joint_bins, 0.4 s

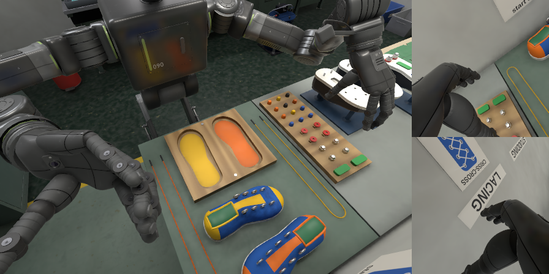R joints 113 66 -96 112 5 -17 -9, 613 -236 421, 96 -13 25, 16 98 -9, 96, tips 15 -12 123, 21 106 124, 4 106 125, -13 107 122, -28 104 102. L joints 67 48 -25 107 55 -105 30, 519 310 236, 0 0 -100, -100 0 0, 96, tips 15 12 123, 21 -106 124, 4 -106 125, -13 -107 122, -28 -104 102. Torso joints 236. Base. Camera 690 -146 604, -56 24 -80, 44 90 -4

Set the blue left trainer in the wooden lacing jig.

129 137 135 147 227 68 192 255 128 128 128 128 128 128 128 128 128 128 128 128 128 128 128 128 128 128 128 128 128 128 255 128 128 128 128 128 128 128 128 128 128 128 128 128 128 128 128 128 128 128
